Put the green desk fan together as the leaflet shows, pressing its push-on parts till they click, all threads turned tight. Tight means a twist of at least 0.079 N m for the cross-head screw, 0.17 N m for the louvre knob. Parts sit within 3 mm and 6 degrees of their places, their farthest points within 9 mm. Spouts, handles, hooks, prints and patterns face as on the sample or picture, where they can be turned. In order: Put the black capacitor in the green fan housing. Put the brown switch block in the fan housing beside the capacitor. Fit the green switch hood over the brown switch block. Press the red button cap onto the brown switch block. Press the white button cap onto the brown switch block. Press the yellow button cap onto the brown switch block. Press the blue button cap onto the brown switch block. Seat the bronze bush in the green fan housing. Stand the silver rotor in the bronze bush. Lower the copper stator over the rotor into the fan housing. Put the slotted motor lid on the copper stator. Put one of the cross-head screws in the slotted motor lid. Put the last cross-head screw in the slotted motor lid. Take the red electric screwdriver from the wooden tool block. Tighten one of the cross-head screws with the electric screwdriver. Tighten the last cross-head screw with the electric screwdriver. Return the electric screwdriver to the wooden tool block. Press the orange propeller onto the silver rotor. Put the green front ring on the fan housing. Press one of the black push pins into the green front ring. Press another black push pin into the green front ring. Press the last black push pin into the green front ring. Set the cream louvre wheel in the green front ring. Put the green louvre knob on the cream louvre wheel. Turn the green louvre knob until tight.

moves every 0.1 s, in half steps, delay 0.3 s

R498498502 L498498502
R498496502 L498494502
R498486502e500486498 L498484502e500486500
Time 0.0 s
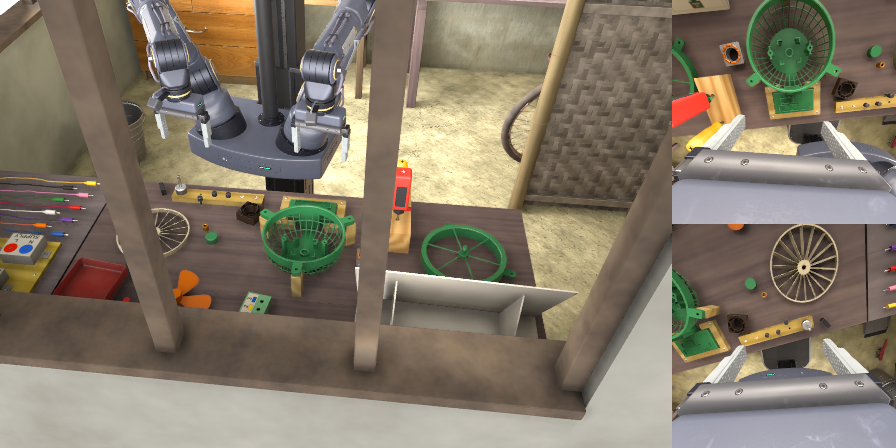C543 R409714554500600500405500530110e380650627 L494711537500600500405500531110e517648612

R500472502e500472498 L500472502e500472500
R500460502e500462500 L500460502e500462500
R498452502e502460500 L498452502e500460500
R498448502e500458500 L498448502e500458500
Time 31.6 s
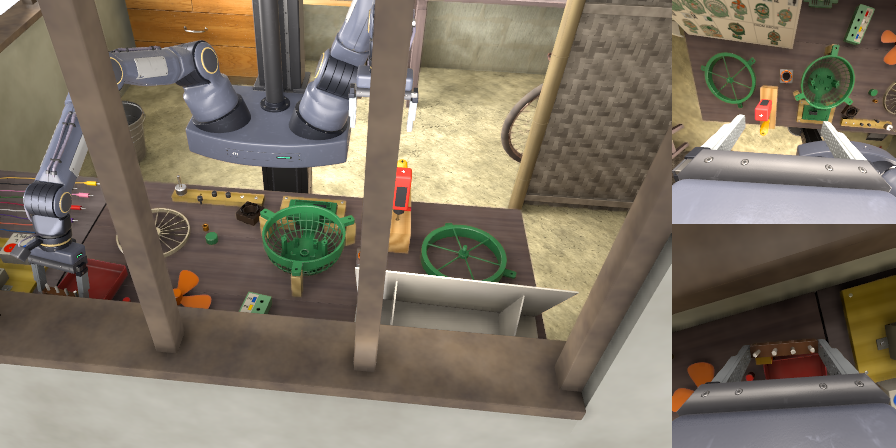C543 R355748457493596475403500526095e370658542 L527674512500600500401500511110e535611590

R553492536500464500500e486478521
R555494537500462500500
R555494537500464500500
R553492538500464500500
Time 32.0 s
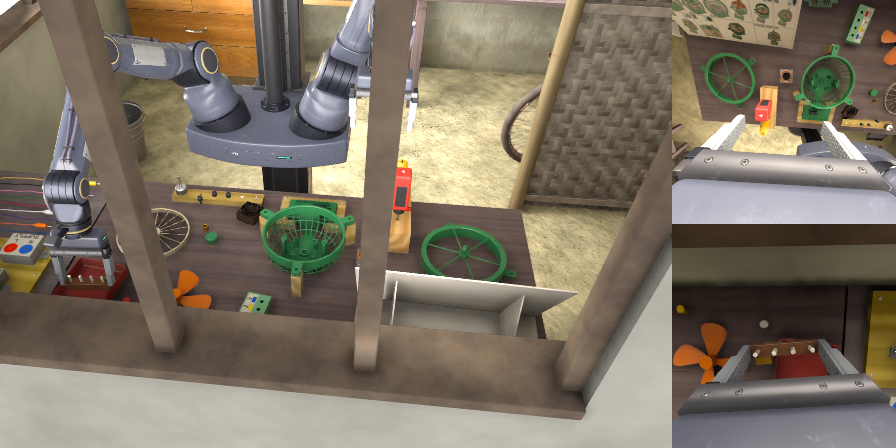C543 R366747464501597474400500499095e369651548 L527674512500600500401500511110e535611590

R553492536500464500500
R555494537500462500500
R553494538500464500500
R553494538502464500500
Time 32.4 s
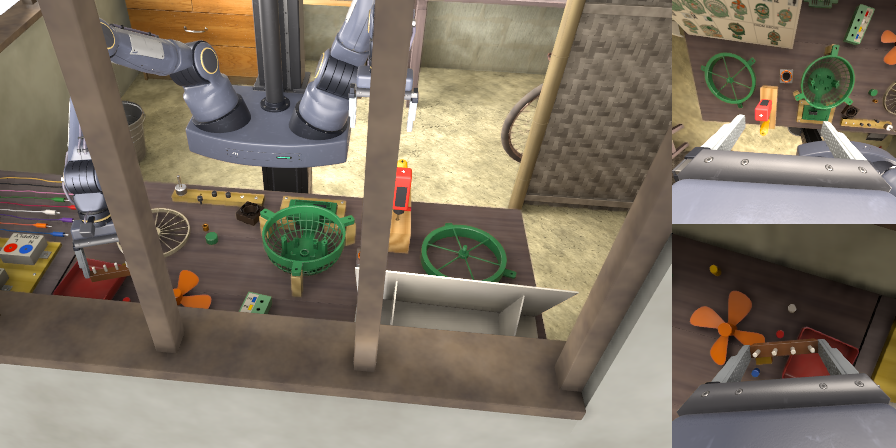C543 R378746472507597475404500471095e367645552 L527674512500600500401500511110e535611590

R553492538502464498500
R553494540500462498500
R553494540500464500500
R555492537500464500500
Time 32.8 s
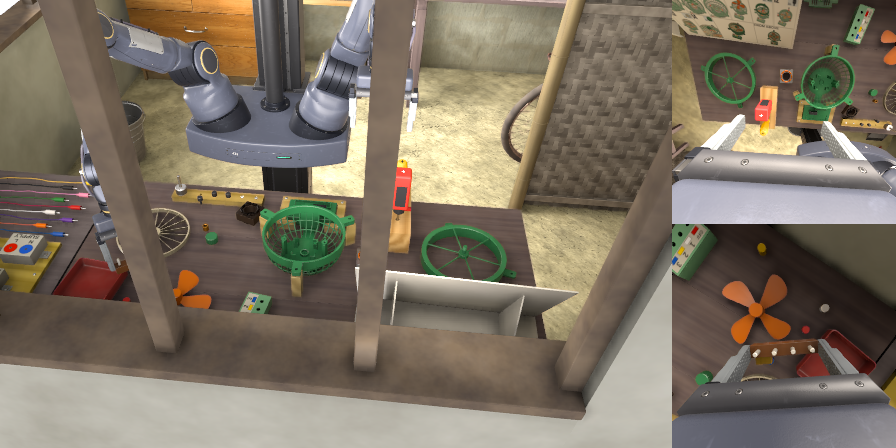C543 R390745480514597478416500446095e366642555 L527674512500600500401500511110e535611590

R553492538500464500500
R553494540500462500500
R553494538500464500500
R553494540500464500500
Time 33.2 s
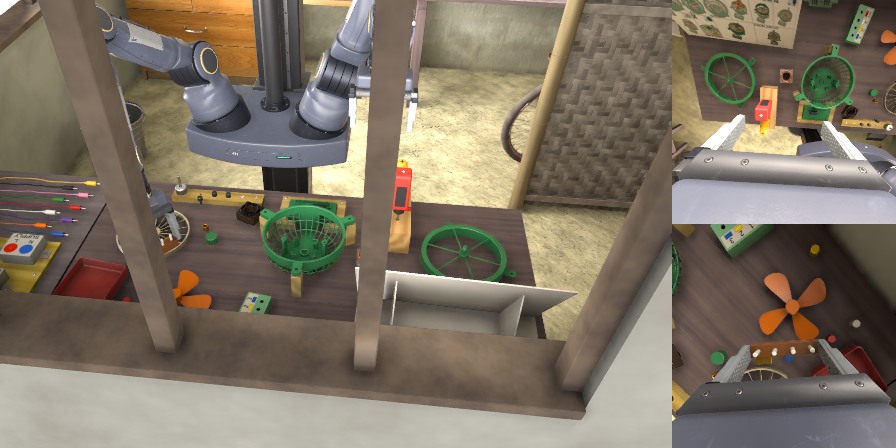C543 R402744488519597483434500425095e366640557 L527674512500600500401500511110e535611590

R551494540500464500500
R553494540500462500500
R553492538502462498500
R553494540502462500500
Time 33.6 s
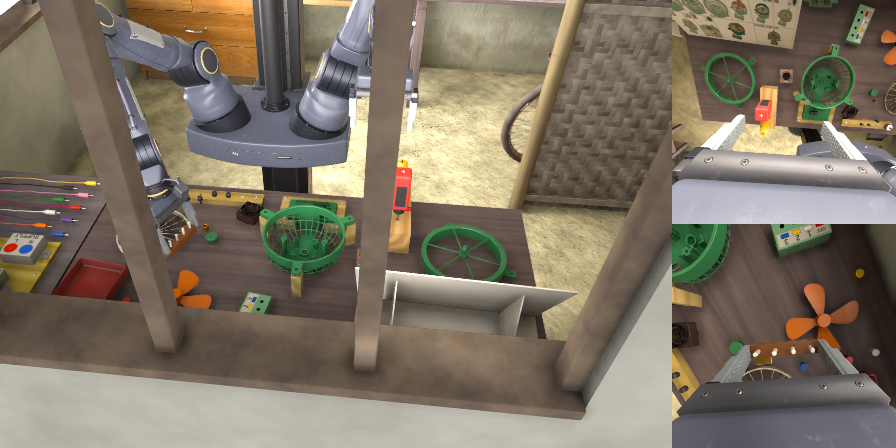C543 R413742496523597489457500410095e367639557 L527674512500600500401500511110e535611590

R551494540500464500500
R551492540500464500500
R551492538500464500500
R551494538500464500500
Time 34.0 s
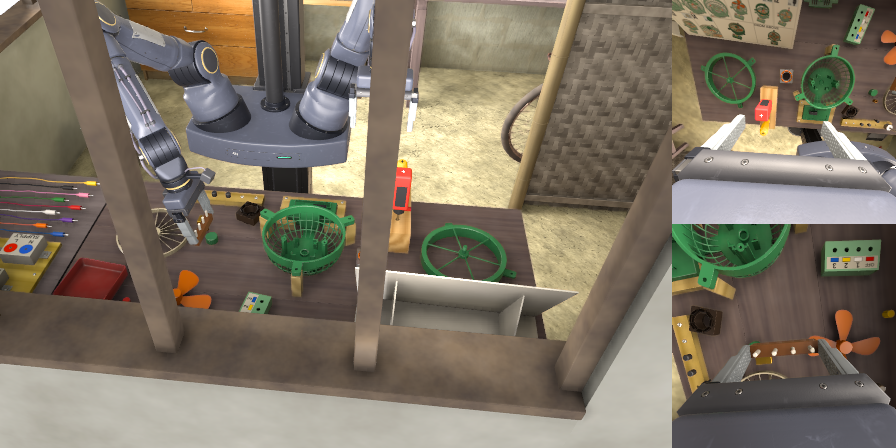C543 R425741504526597496484500401095e369639556 L527674512500600500401500511110e535611590

R551494538500462498500
R551492540500462498500
R551494540500464500500
R549494539500464500500
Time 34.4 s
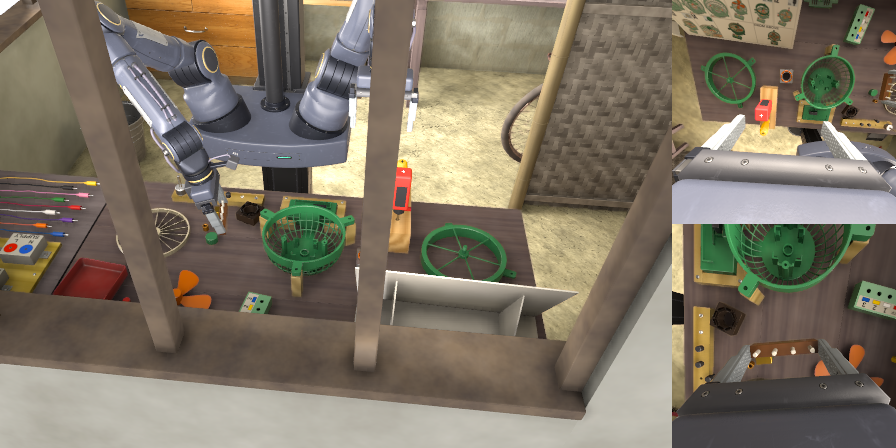C543 R436740512525597503512500401095e372639554 L527674512500600500401500511110e535611590

R549494539500464500500
R549492539500464500500e524514479
R549492539500464500500
R549494539500464500500
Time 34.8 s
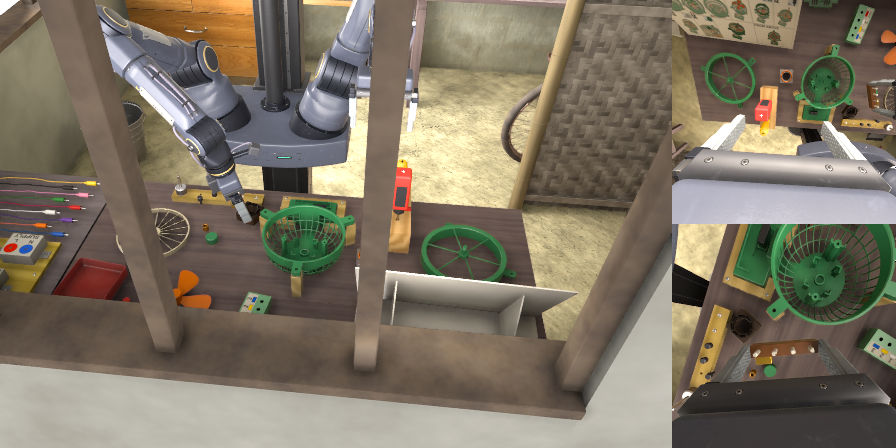C543 R447739521524597510539500408095e377641550 L527674512500600500401500511110e535611590

R549494539500464500500
R549494539500464500500
R549494537500464498500
R549492539500464498500
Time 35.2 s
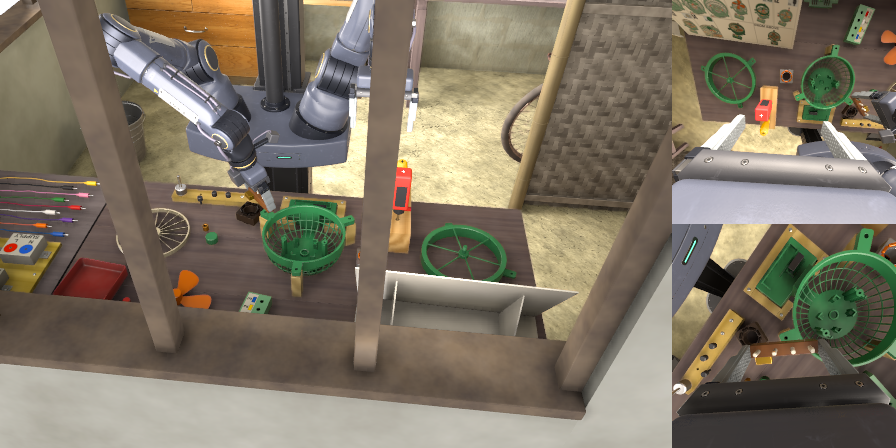C543 R458738529520597516563500422095e383643546 L527674512500600500401500511110e535611590

R547492537500464500500
R549492539500462500500
R549494539500464500500
R549496537500464500500
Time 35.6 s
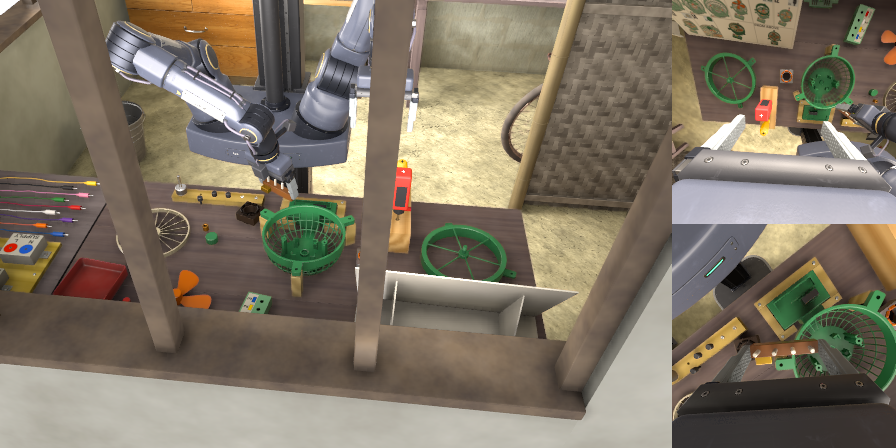C543 R469737537515597521582500442095e392645542 L527674512500600500401500511110e535611590

R547498537500464500500
R544506534500466498500
R535528529500472498500
R525552521500480500500
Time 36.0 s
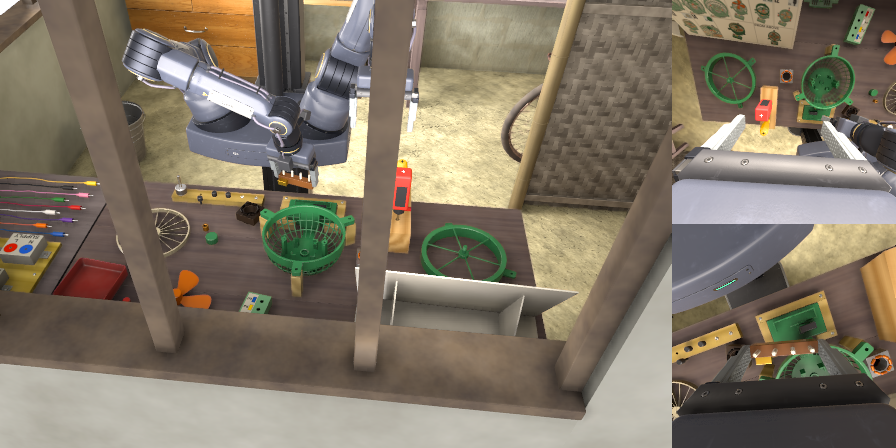C543 R480736544508597525594500467095e404648539 L527674512500600500401500511110e535611590

R513574514500490500500
R505580505
R499564504
R498538502
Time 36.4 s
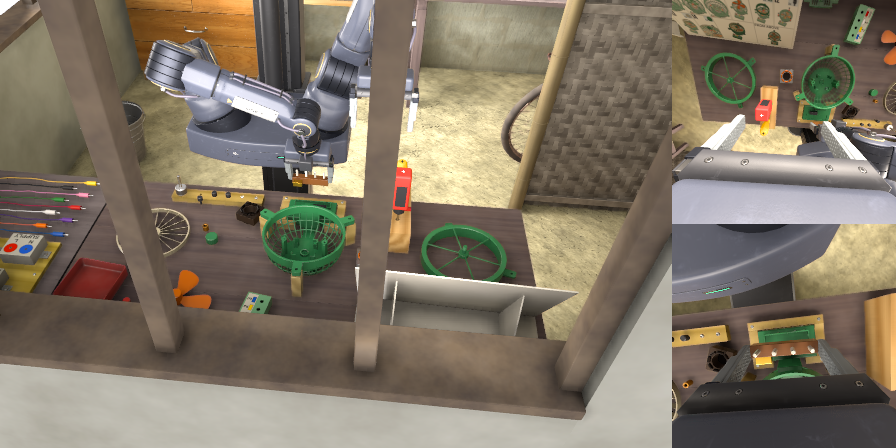C543 R488742550503597526599500488095e415653536 L527674512500600500401500511110e535611590

R498516502e501516494
hold
hold
R497498503500498500500
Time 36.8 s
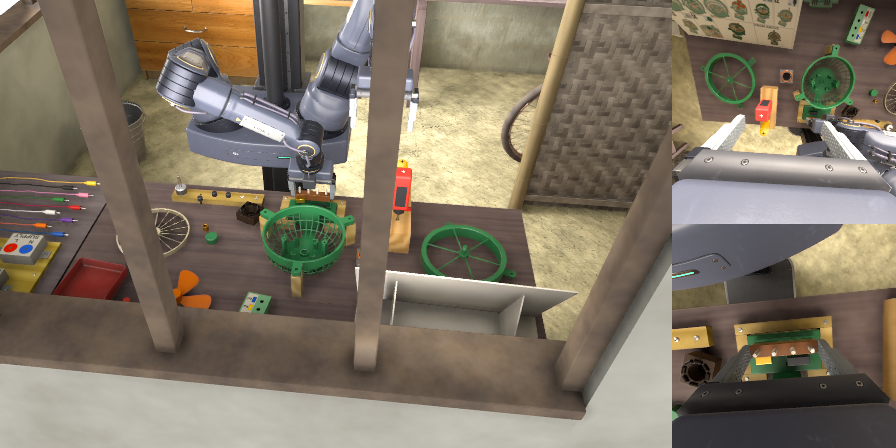C543 R489756551503597526599500489095e419661534 L527674512500600500401500511110e535611590

hold
hold
hold
hold
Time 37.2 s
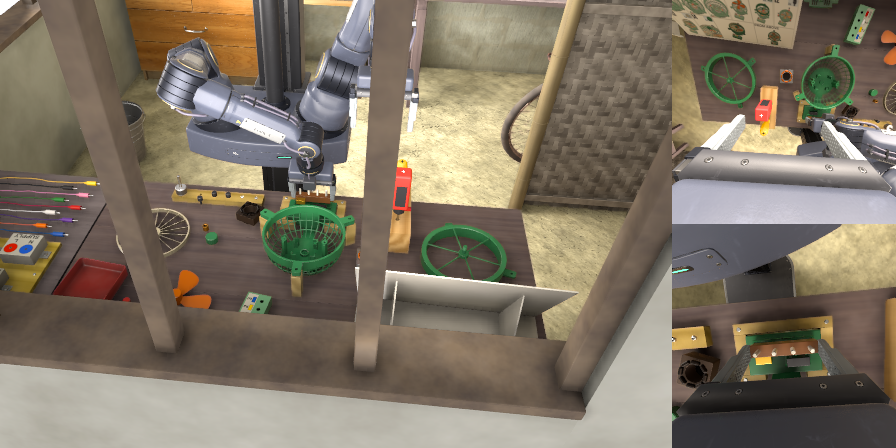C543 R489756551503597526599500489095e419662533 L527674512500600500401500511110e535611590

R498500500
R496500501
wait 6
R498500502
R498504502
R500506502
R500508502
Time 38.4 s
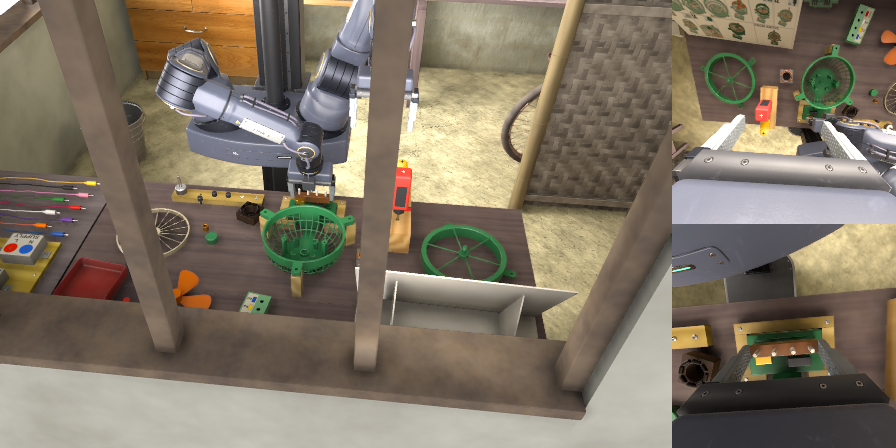C543 R488756551503597526599500490095e418662533 L527674512500600500401500511110e535611590

R498508502
R498508502
R498508502
R498510500
